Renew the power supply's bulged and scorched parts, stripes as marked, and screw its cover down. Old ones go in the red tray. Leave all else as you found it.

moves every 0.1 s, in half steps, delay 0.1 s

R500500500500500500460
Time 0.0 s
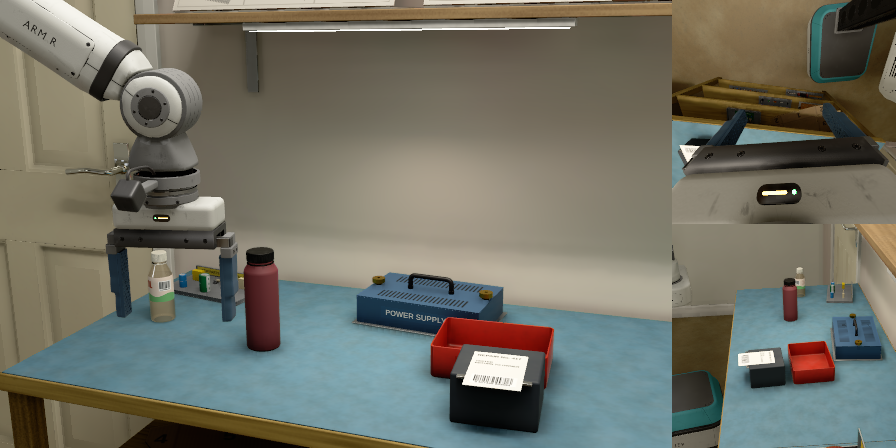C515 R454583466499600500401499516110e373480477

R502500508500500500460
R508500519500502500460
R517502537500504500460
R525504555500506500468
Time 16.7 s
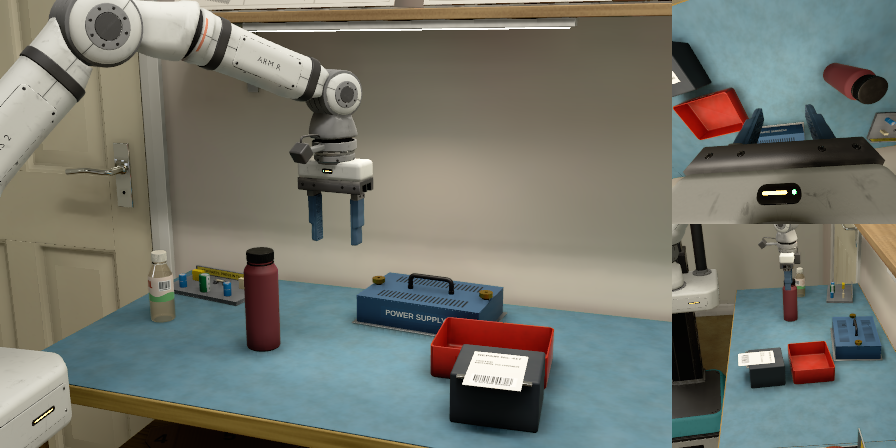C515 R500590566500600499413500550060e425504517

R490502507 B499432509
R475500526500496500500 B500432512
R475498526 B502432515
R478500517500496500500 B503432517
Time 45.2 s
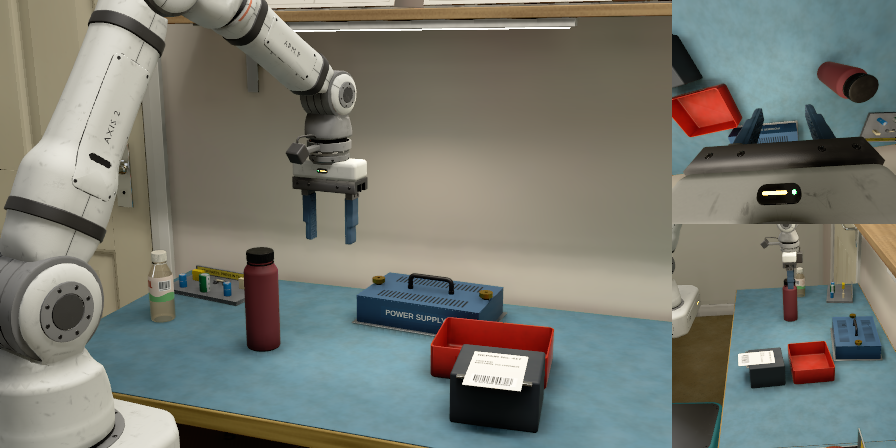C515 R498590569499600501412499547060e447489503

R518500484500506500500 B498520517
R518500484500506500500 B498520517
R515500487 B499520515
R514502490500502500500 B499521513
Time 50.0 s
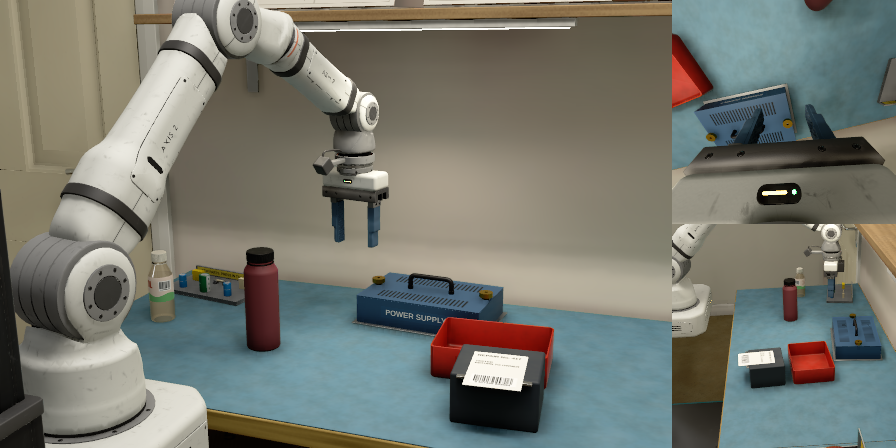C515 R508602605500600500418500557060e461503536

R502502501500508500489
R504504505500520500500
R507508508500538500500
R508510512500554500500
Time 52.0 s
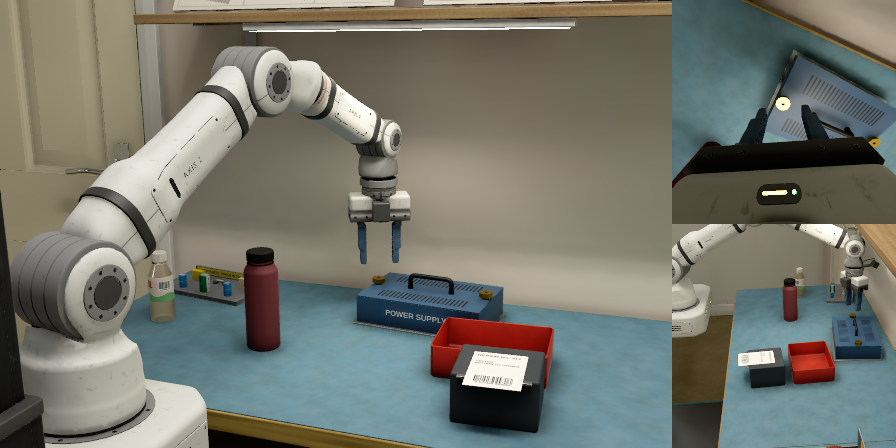C515 R520616623500600500600500501049e471524550

hold
R500500500500504500500
hold
hold
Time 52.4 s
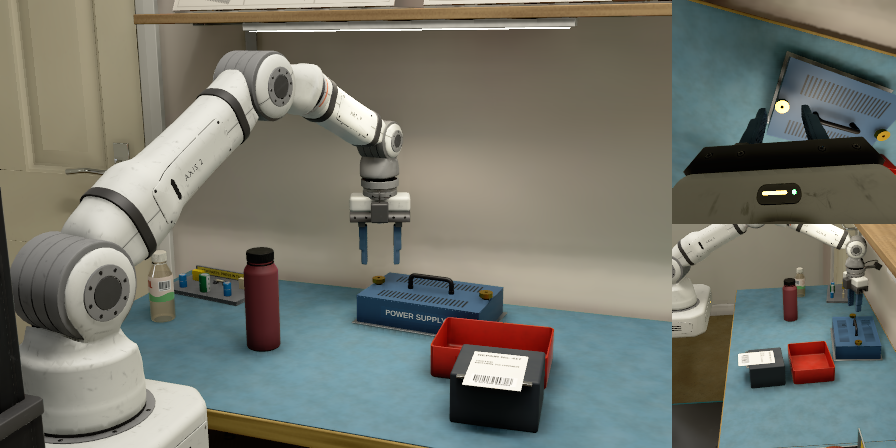C515 R520617623500600500600500492049e471526551

R499508498502506499485
R497516497502512499500
R496528495500518500500
R496536495500520500500
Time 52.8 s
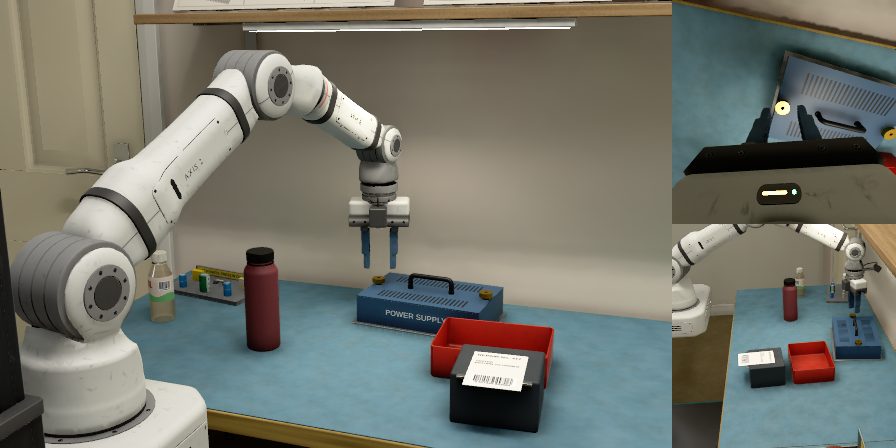C515 R520619623500600500599500486034e471526551

R497534497500512500500
R499524498500504500500
R500514500
hold
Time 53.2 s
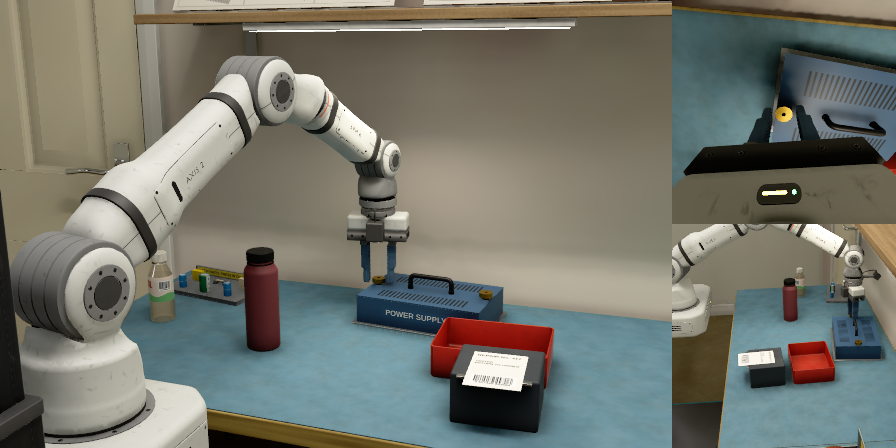C515 R520626622500600500598500478034e472528552

hold
R499498498500500500466
hold
hold
hold
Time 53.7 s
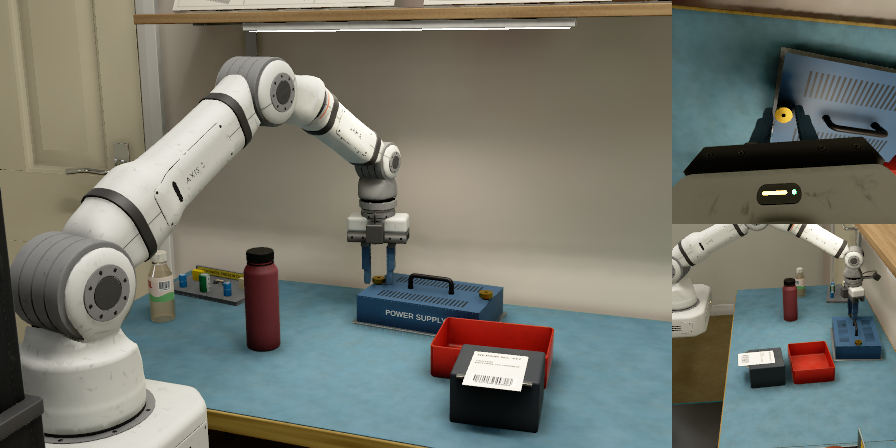C515 R520626622500600500598500478027e472528552

hold
hold
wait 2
R500498500500456500500
R500498500500410500500
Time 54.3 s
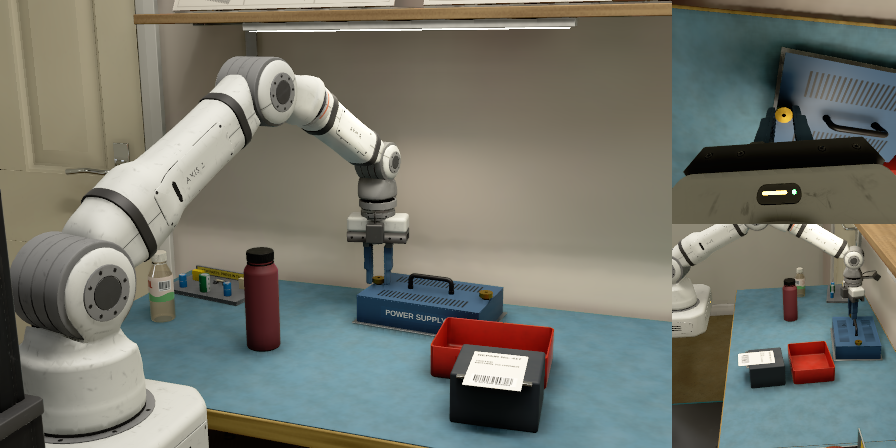C515 R519626622500600500598500482023e472528552

R500498500499394498500
R500498500499394498500
R500498500499394498500
R500498500499394498500
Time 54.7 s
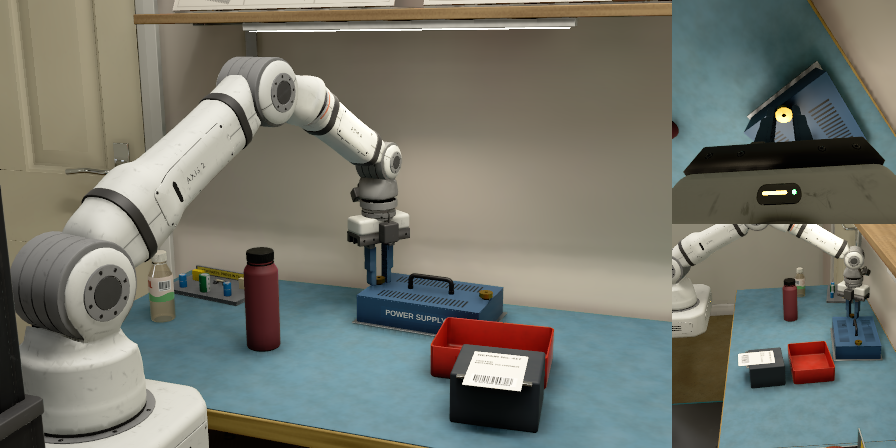C515 R520626622500600500582500557022e472528552

R500498500499392498500
R500498500499392498500
R500498500499394498500
R499498498499394498500
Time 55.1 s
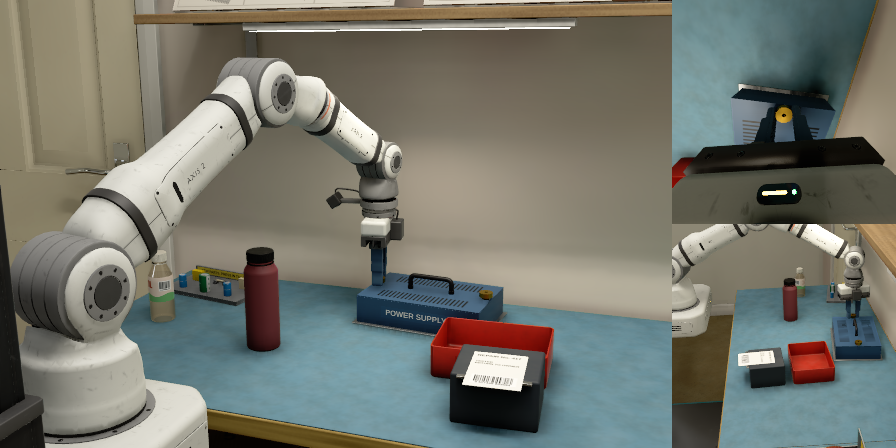C515 R520626622499600500515500599022e472528552

R499498498501394498500
R499498498499392498500
R499498498499392498500
R499498498499394498500
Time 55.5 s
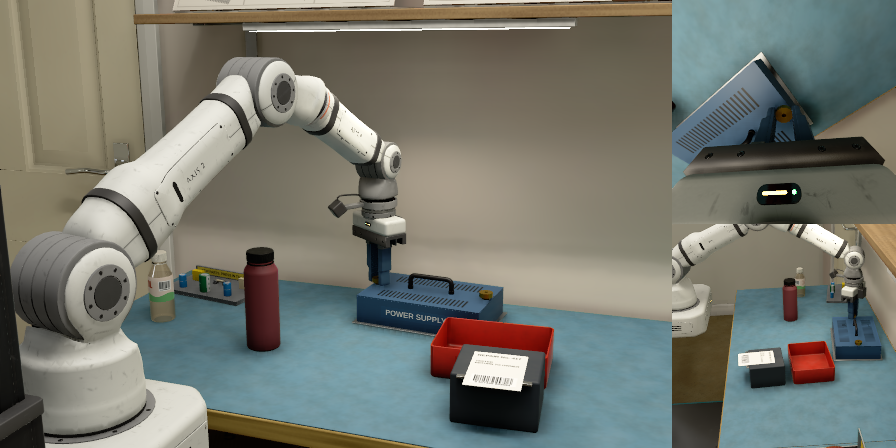C515 R520626622500600500439500579022e472528552

R499498498499394498500
R499498498499394498500
R499498498499394498500
R499498498499392498500
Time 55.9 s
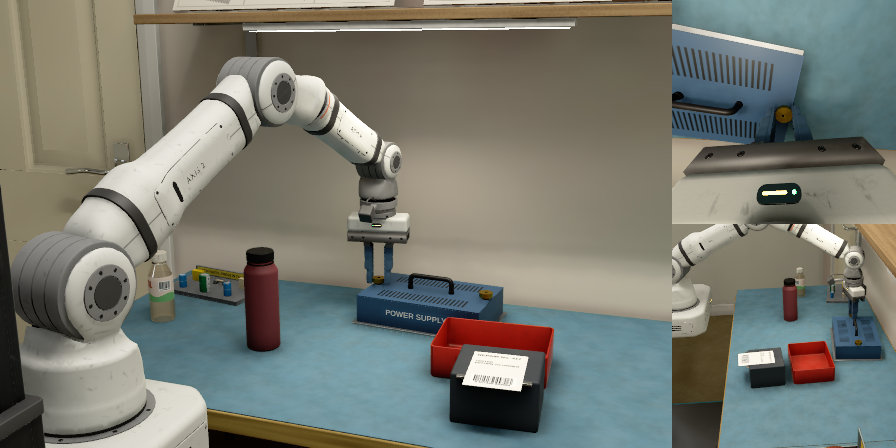C515 R519626623499600501401499511022e472528552

R501498498499392496500
R501498498499394496500
R501498498499394496500
R501498498499394498500
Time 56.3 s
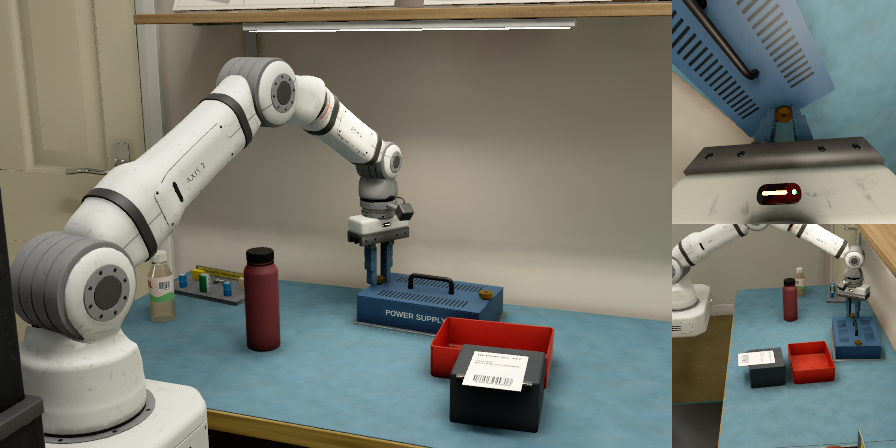C515 R519626622499600500423499436022e472528552

R501498498499392498500
R501498498499392498500
R501498498501394498500
R502498499501394498500
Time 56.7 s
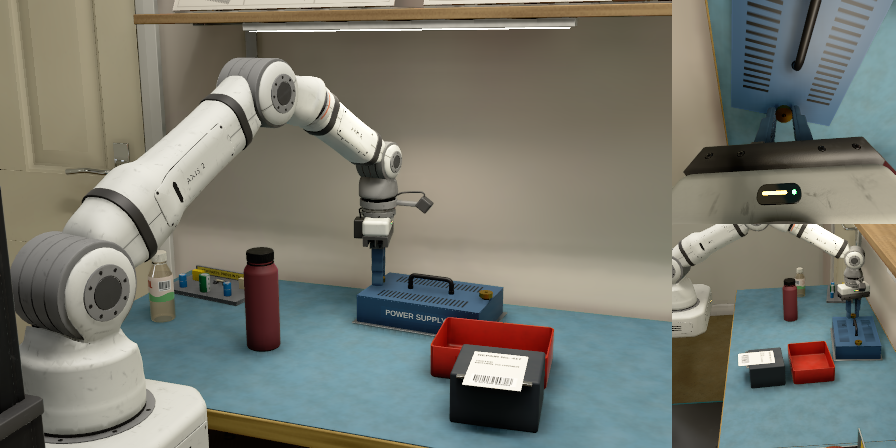C515 R519626622499600500494500400022e472528552

R502498499501394498500
R502498499501400498512
R502498499501438498500
R502498499501478498500
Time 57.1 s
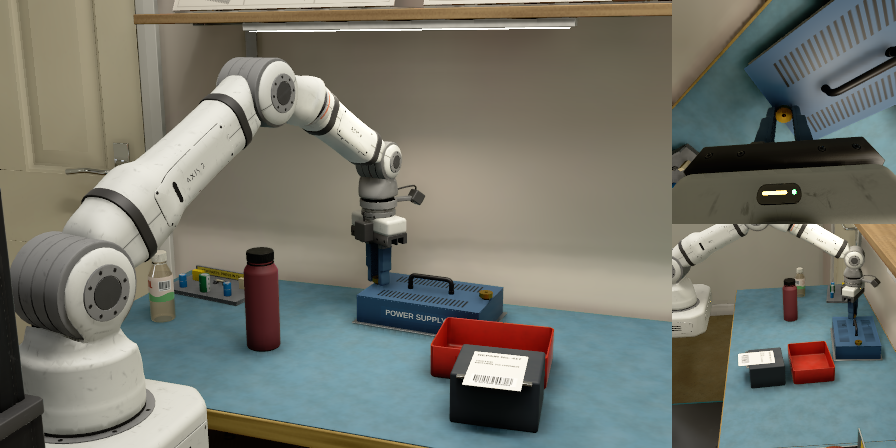C515 R519626622499600500563500422025e472528552

hold
R498500501500508500500
R498500501500546500500
R500500500500586500500
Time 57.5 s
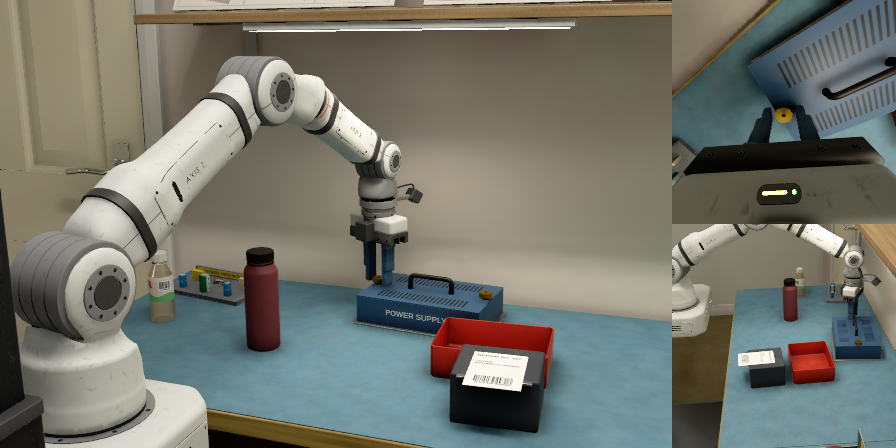C515 R520626622500600500560500420034e472528552

R499500498501606502500
R499500498501610502500
R500498500500608500500
R500498500500608500500
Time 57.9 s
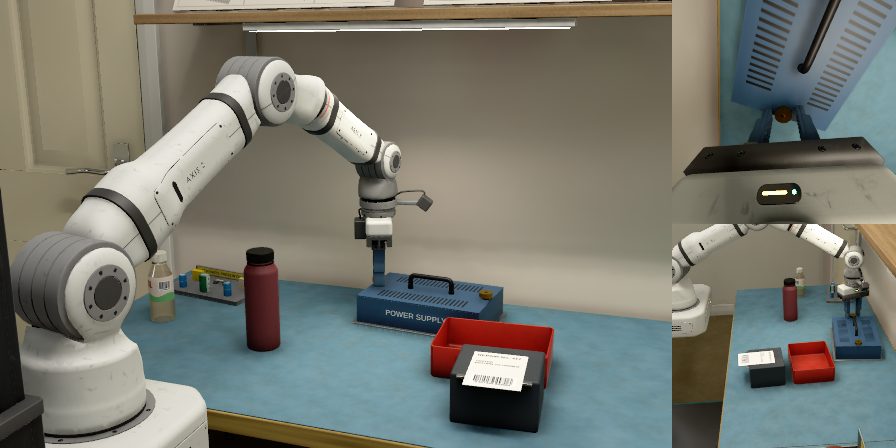C515 R520626622500600500486500401034e472528552

R500500500501608502500
R500500500501610502500
R500500500500610500500
R500498500500608500500
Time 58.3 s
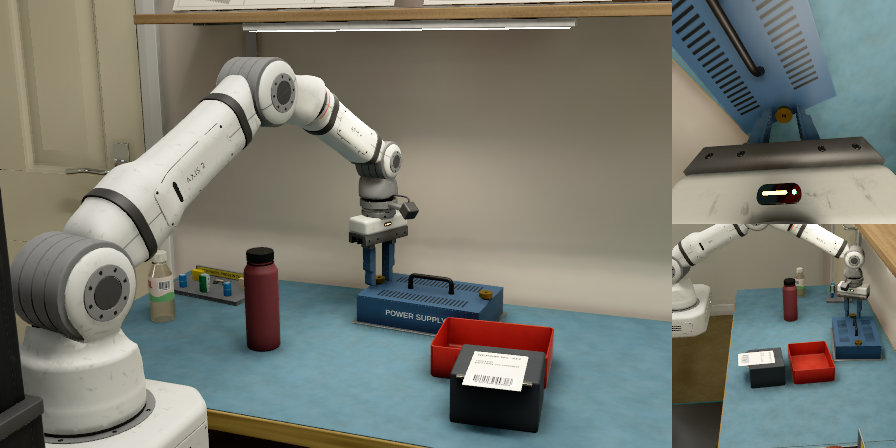C515 R520626622500600500418500443034e472528552

R500498500502608499500
R500500500502608501500
R499500498501608502500
R499500498501610502500
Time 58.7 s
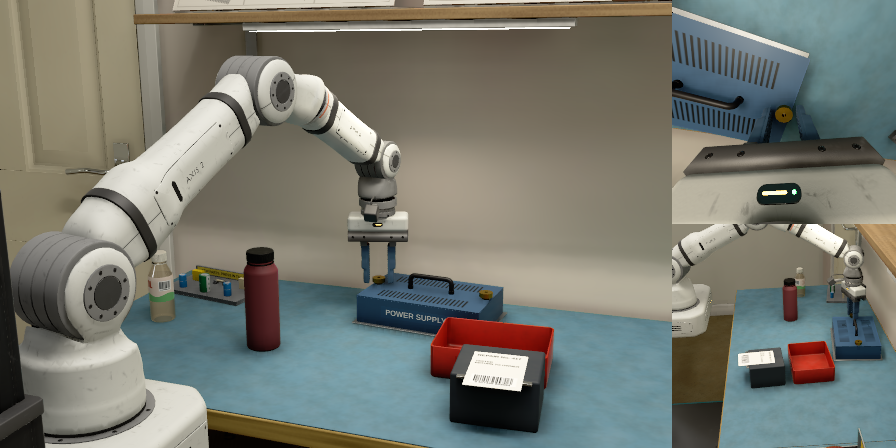C515 R519625622500600501402500520034e472528552

R500500500500610500500
R500498500501608502500
R500500500501608502500
R500500500500610500500
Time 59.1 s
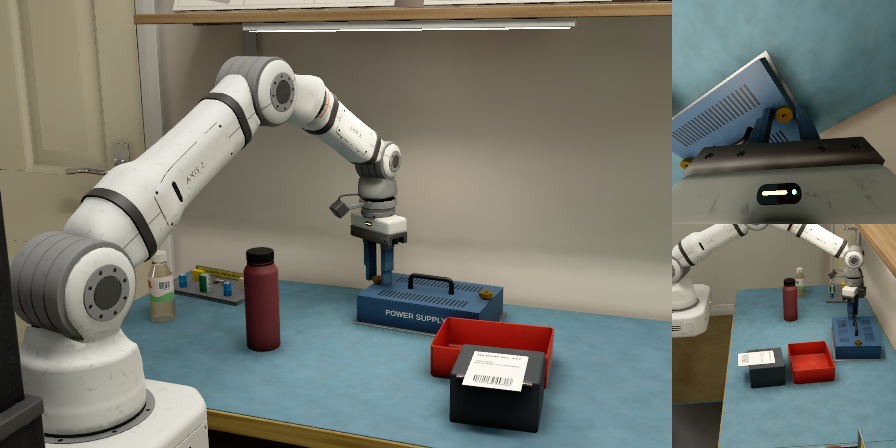C515 R520625622500600500448500586034e472528552

R500500500500610500500
R500498500502608501500
R499498498502608501500
R499498498501608502500
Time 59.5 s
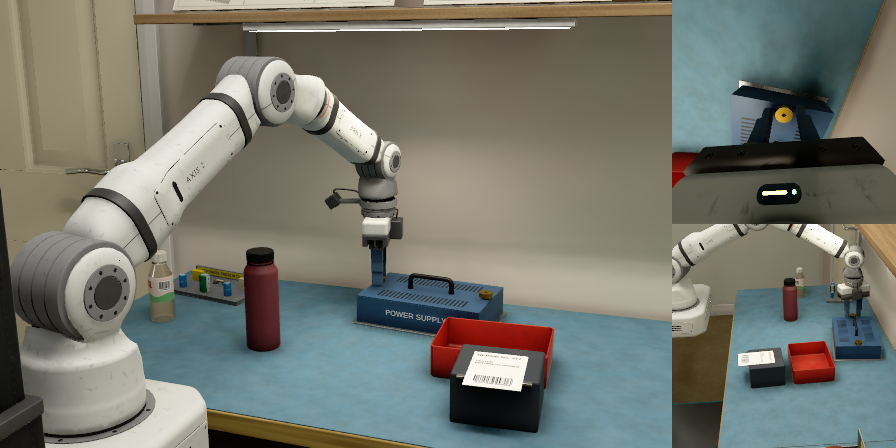C515 R520625622500600500528500596034e472528552

R500500500501608502500
R500502500500610500500
R500500500500610500500
R500498500500608500500
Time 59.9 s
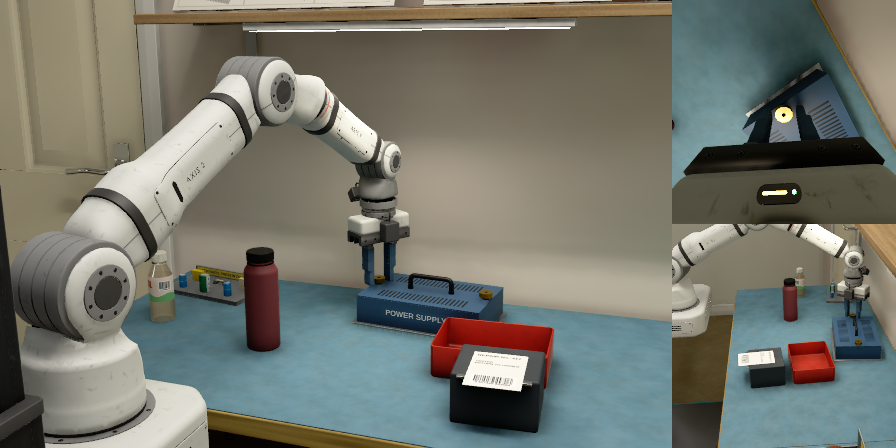C515 R520626622500600500590500545034e472528552

R500498500501608502500
R500500500502602501500
R500500500500564500500
hold
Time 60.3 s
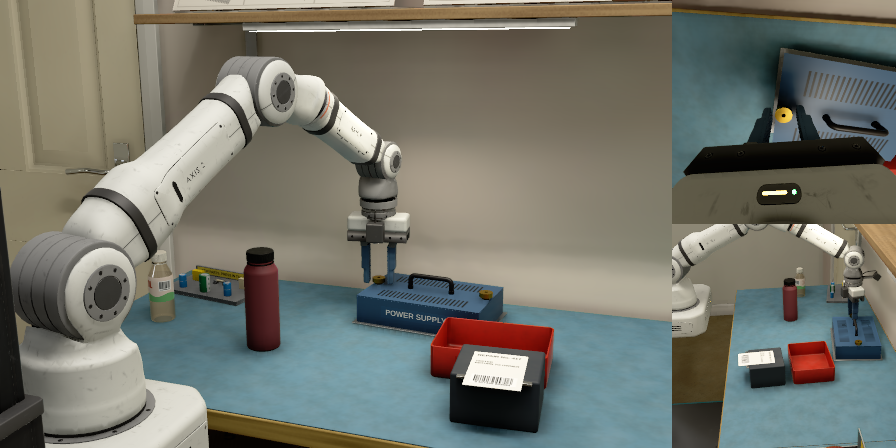C515 R520626622500600500596500471034e472528552

R500500500500502500500
R500498500502500499466
hold
hold
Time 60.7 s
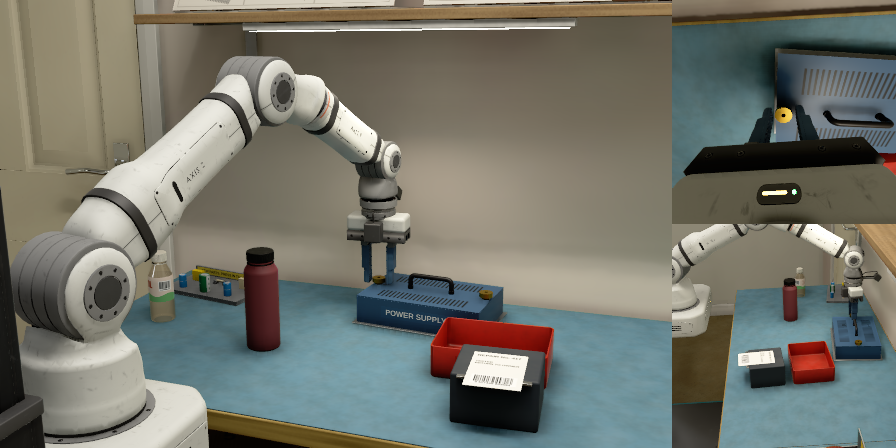C515 R520625622500600501594500467028e472528552

hold
hold
hold
R499502498498454501500
R499500498498408499500
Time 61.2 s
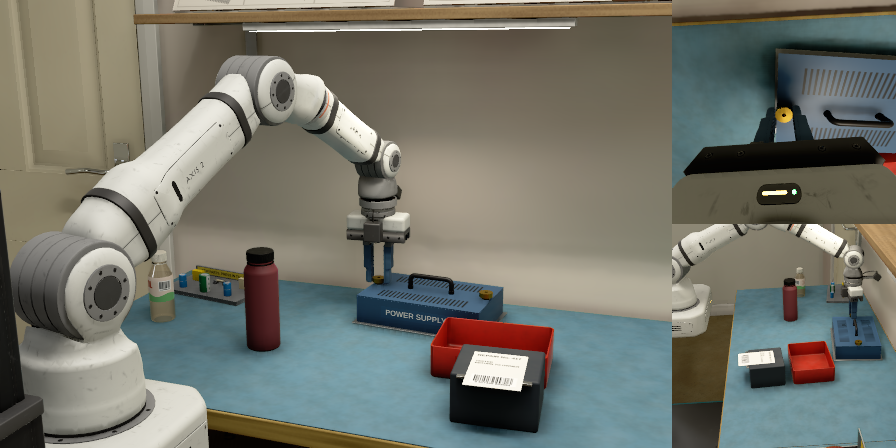C515 R519625622500600501596500471023e472528552

R499500498499392498500
R499500498499392498500
R499500498499392498500
R499500498499390498500
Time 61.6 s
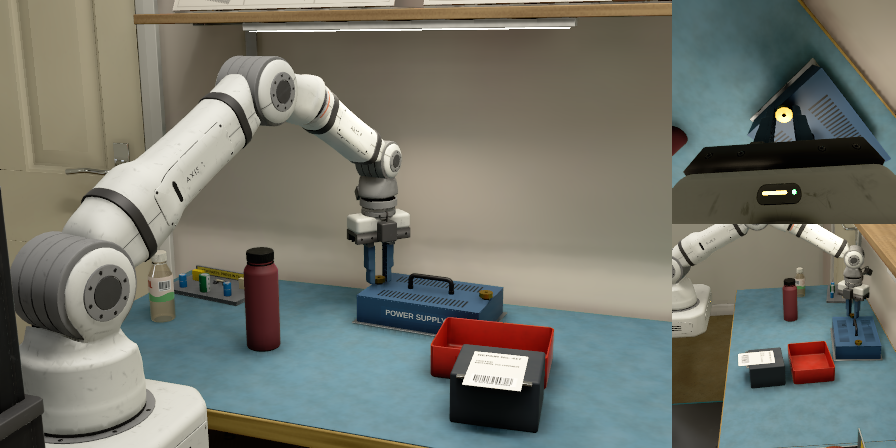C515 R519625622500600500587500549023e472528552

R499500498499390498500
R499500498499392496500
R500500500499392496500
R500500500499390498500
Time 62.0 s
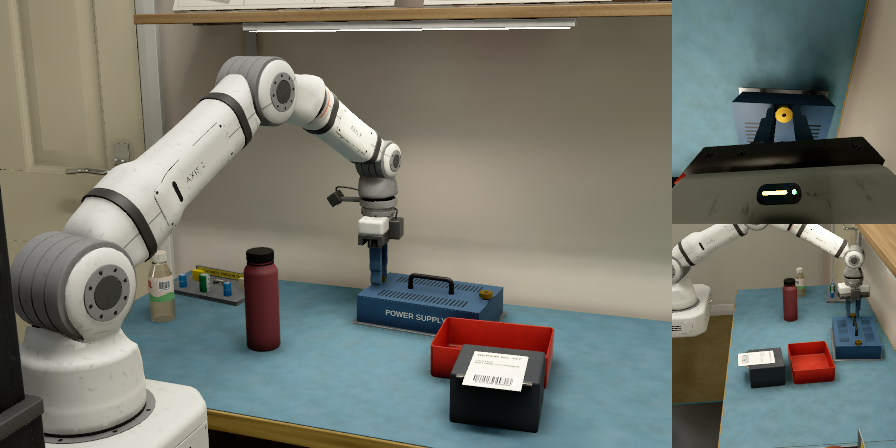C515 R519625622500600500523500597023e472528552

R500500500500390500500
R500500500499392498500
R500500500499392498500
R500500500499392498500
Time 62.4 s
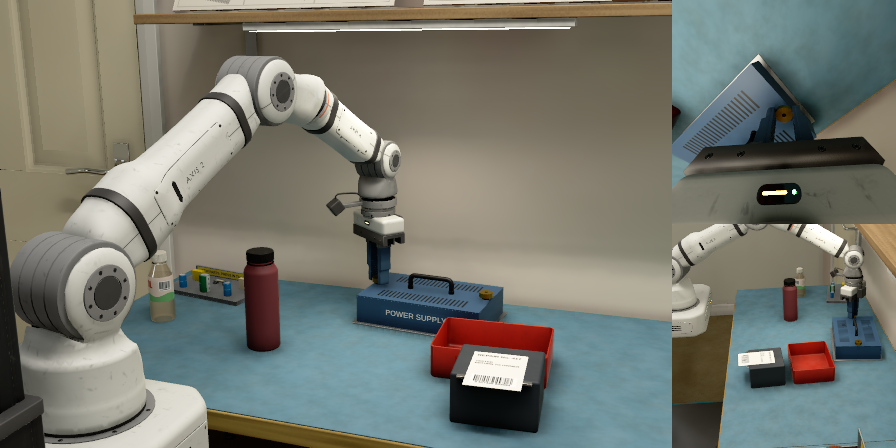C515 R519625622500600500444500583023e472528552

R500500500498392499500
R500500500498390499500
R500500500499390498500
R500500500499392498500
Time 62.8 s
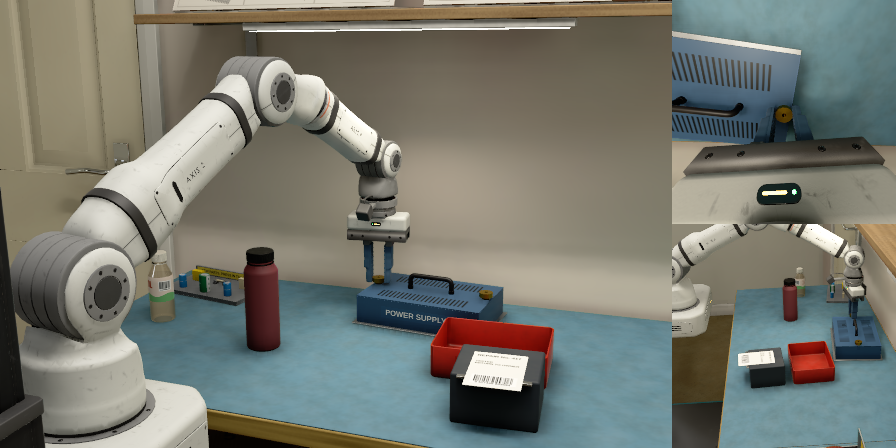C515 R519625622499600500401499516023e472528552

R500500500499392498500
R500500500499390498500
R500500500499390498500
R500500500501392498500
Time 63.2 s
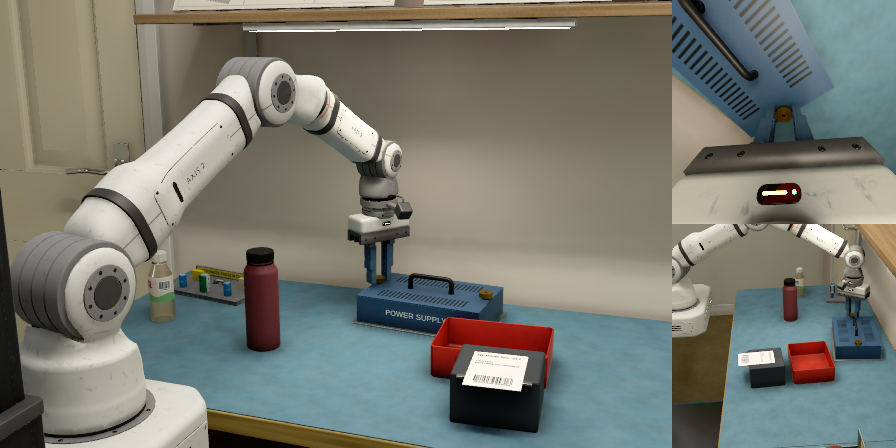C515 R519625622499600500421499438023e472528552

R500500500501392498500
R500500500501392498500
R500500500501390498500
R500500500501390498500
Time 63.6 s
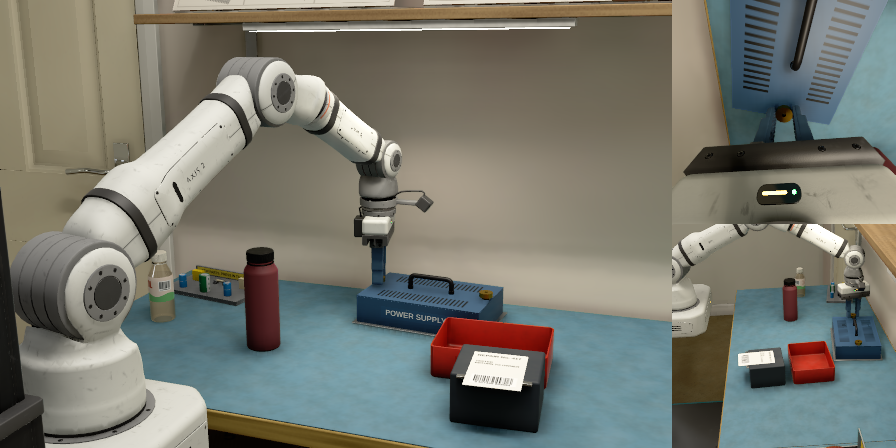C515 R519625622499600500491500400023e472528552

R500500500501392498500
R499500498499400498511
R499500498500436500500
hold
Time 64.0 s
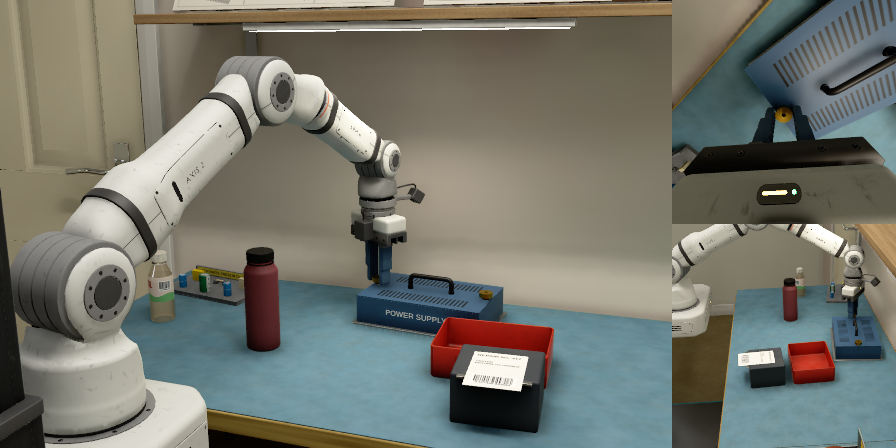C515 R519625622500600500562500422030e472528552

hold
R500498500500508500500
R500498500500546500500
R500500500500586500500
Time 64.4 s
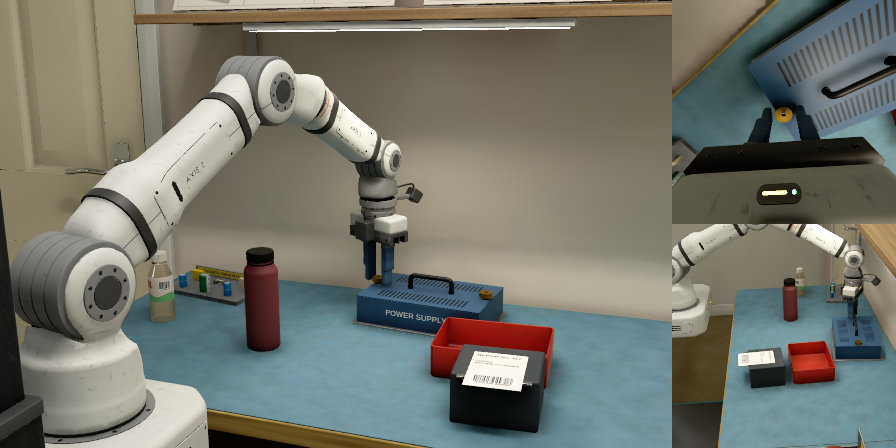C515 R519625622500600500560500420034e472528552

R500500500500604500500
R500500500500608500500
R500500500502610501500
R500500500502610501500
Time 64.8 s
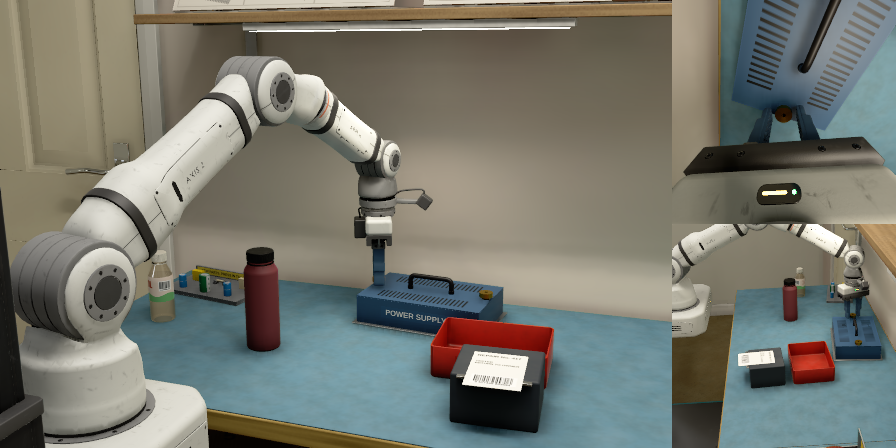C515 R519625622500600500487500401034e472528552

R500500500500608500500
R500500500498608501500
R500500500501610502500
R501498498502610501500
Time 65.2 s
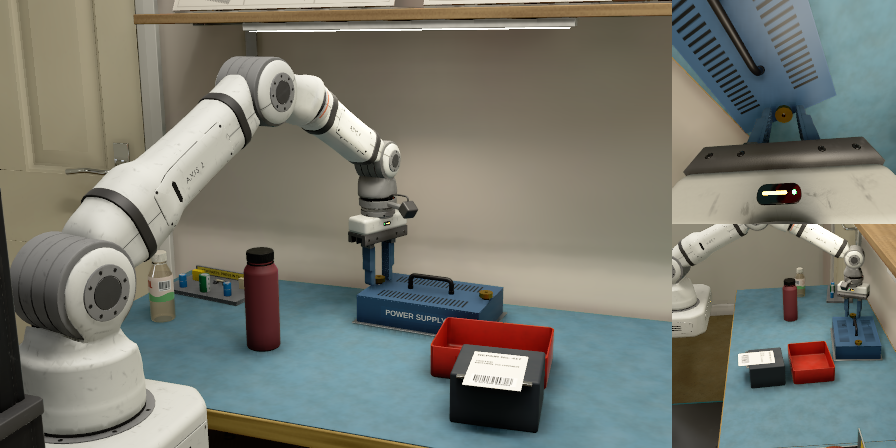C515 R519625622500600500418500442034e472528552

R499498498501608502500
R498500501501608502500
R500502500500608500500
R500500500500608500500
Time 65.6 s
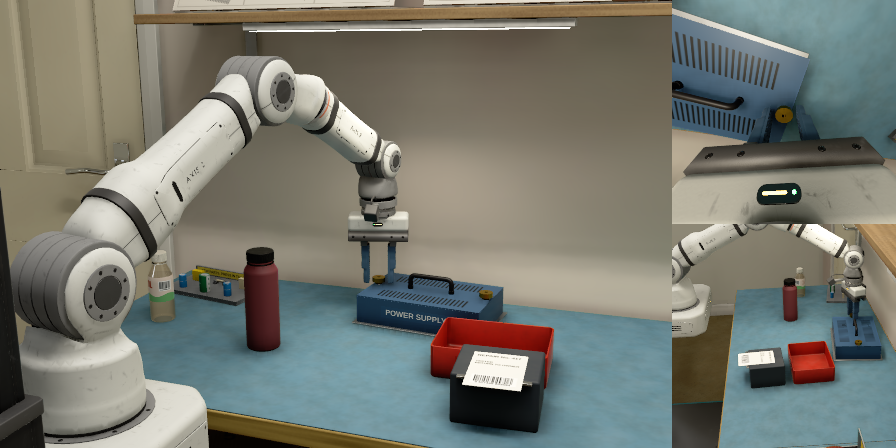C515 R520625622500600500402500521034e472528552

R500498500501610502500
R500500500501610502500
R500500500501608502500
R500500500500608500500
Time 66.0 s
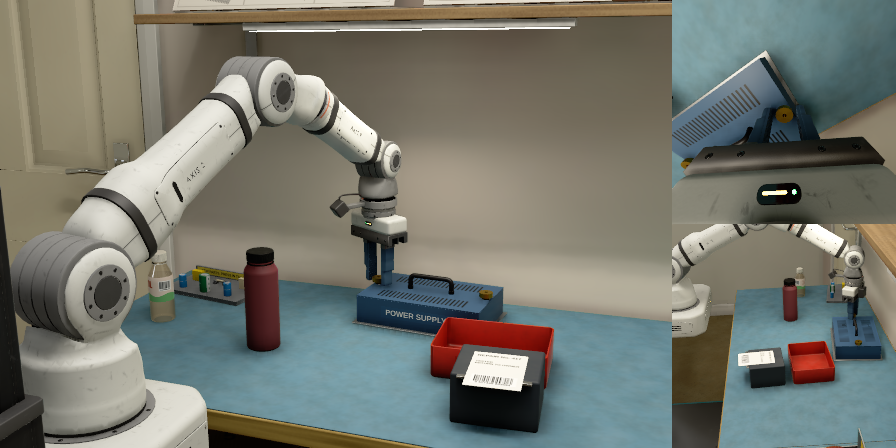C515 R520625622500600500449500586034e472528552

R500498500500610500500
R500498500502608499500
R500500500502608501500
R499500498501610502500
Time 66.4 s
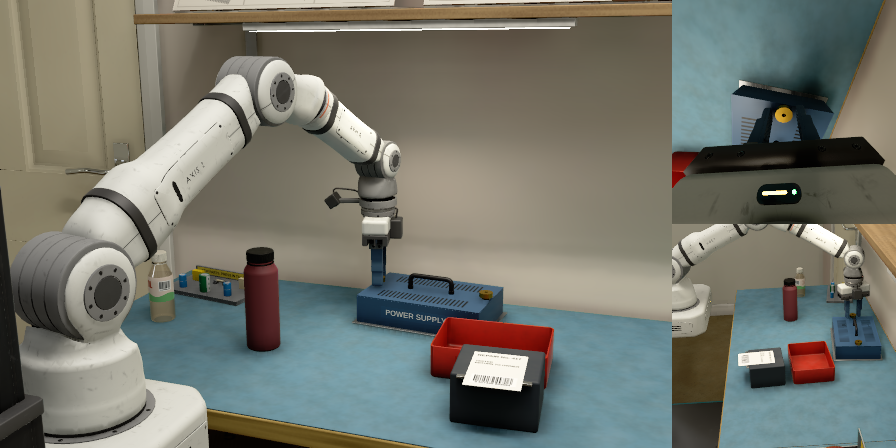C515 R520625622500600500528500596034e472528552

R499500498501610502500
R500500500500608500500
R500500500500608500500
R500500500500608500500
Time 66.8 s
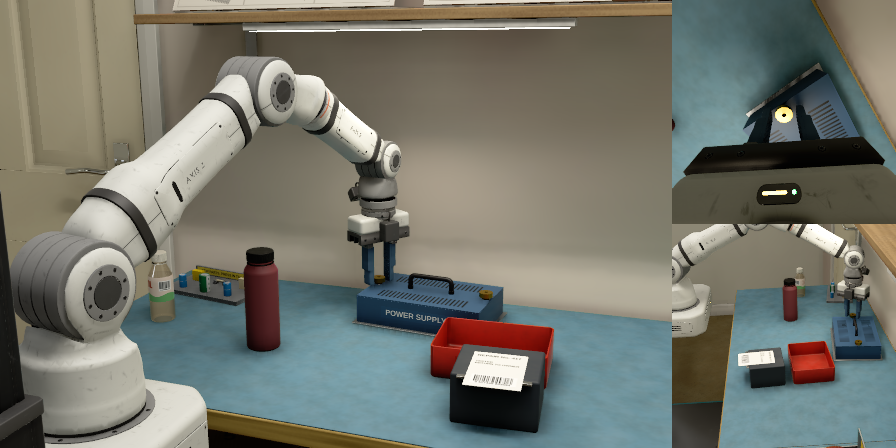C515 R520626622500600500589500545034e472528552

R500498500502608499500
R500498500502602501500
R500500500501564502500
hold
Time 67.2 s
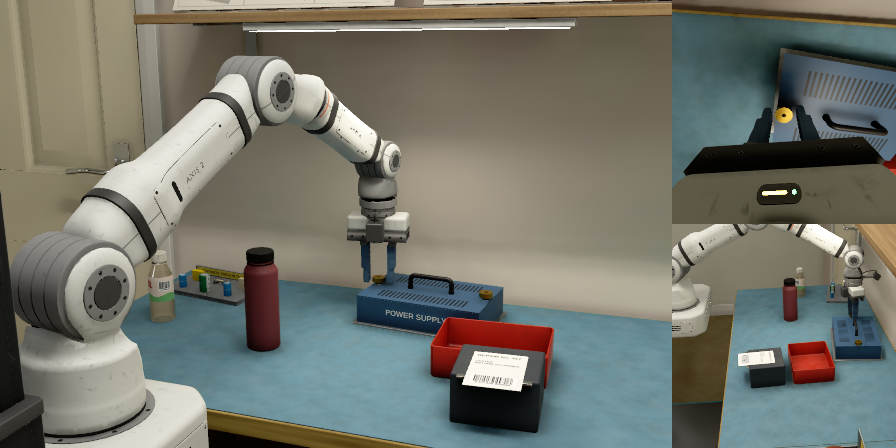C515 R520625622500600500596500471034e472528552

hold
R499498498500500500466
hold
hold
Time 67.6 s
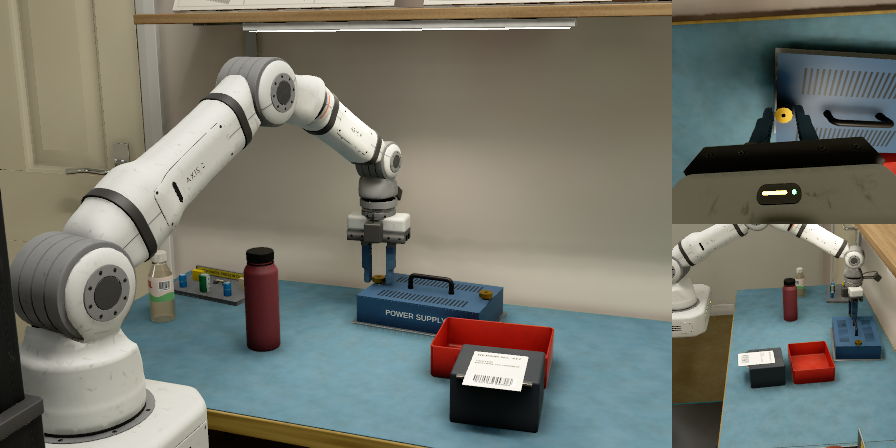C515 R520626622500600500594500467027e472528552

hold
hold
hold
R500500500499454498500
R500500500499408498500
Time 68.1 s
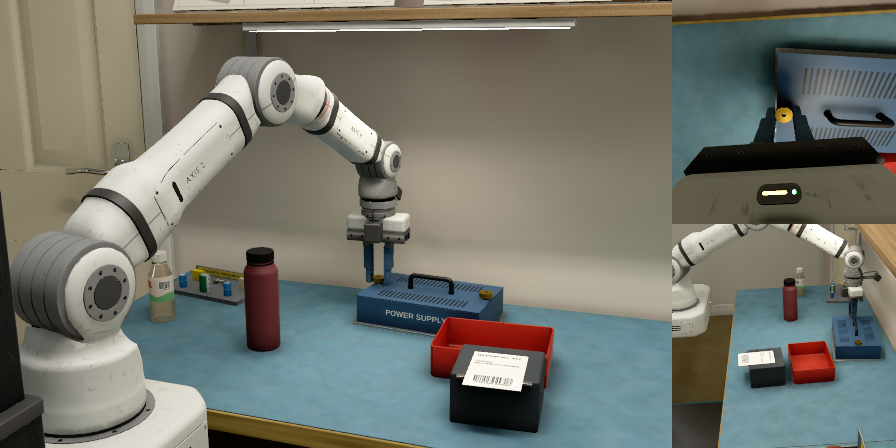C515 R519626622500600500596500471024e472528552

R500500500499392498500
R500500500499392498500
R500500500499392498500
R500500500499392498500
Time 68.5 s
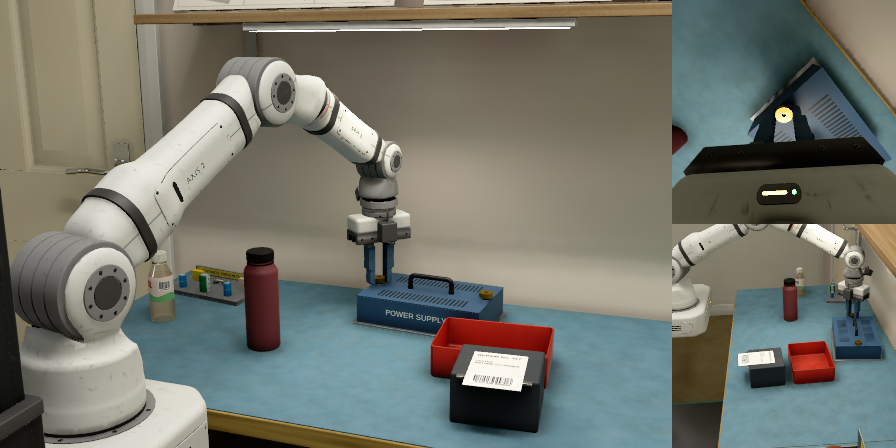C515 R520625622499600500587501549024e472528552

R500498500501392498500
R500498500501390498500
R500498500499390498500
R500498500499392498500
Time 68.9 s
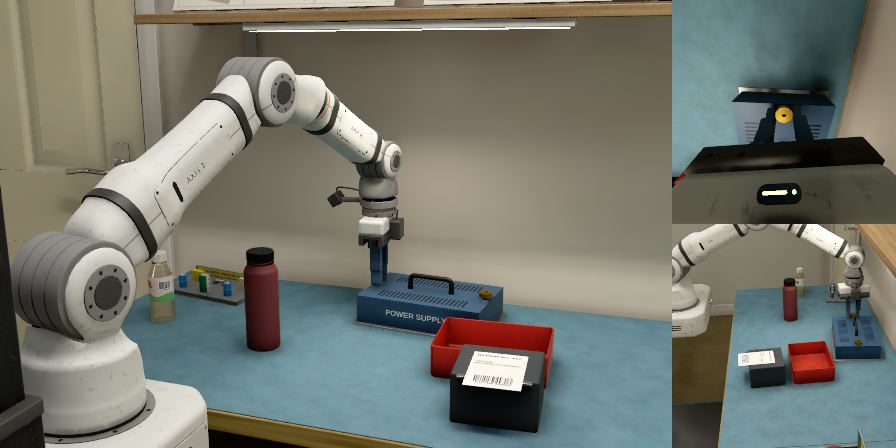C515 R520625622500600500523500597024e472528552

R499498498499392498500
R499498498500390500500
R499498498500390500500
R499498498499392498500
